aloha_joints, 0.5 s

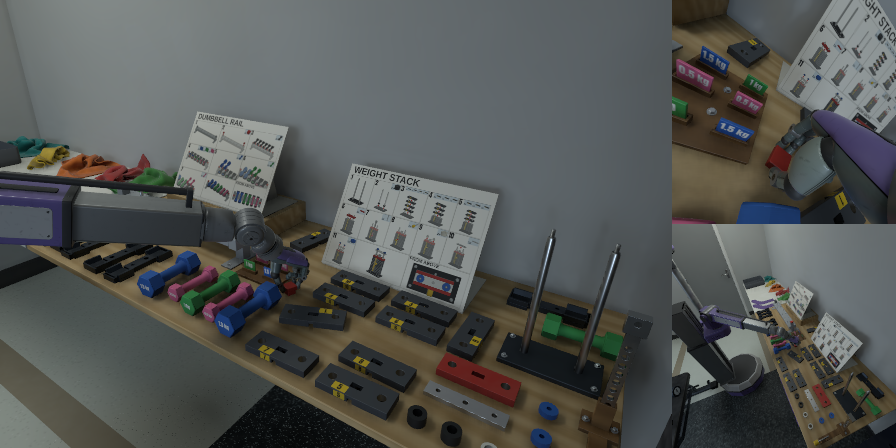R joints 43 79 209 18 -45 -30, 652 -491 24, 0 0 -100, 93 -38 0, 25, tips 15 28 121, 24 68 123, 7 68 122, -8 30 73, -16 30 64. Torso joints 621. Base. Camera -146 -1029 630, 81 42 -41, 47 -88 2
[0.754, 1.371, 0.209, 0.311, -0.781, -0.524, 0.27, 0.015, 0.028, 0.121, 0.024, 0.068, 0.123, 0.007, 0.068, 0.122, -0.008, 0.030, 0.073, -0.016, 0.030, 0.064, 0.621, 0.000, 0.000, 0.000]

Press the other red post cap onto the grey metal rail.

[0.754, 1.387, 0.208, 0.312, -0.799, -0.528, 0.11, 0.017, 0.049, 0.113, 0.023, 0.058, 0.120, 0.006, 0.056, 0.117, -0.008, 0.028, 0.067, -0.016, 0.030, 0.060, 0.621, 0.000, 0.000, 0.000]
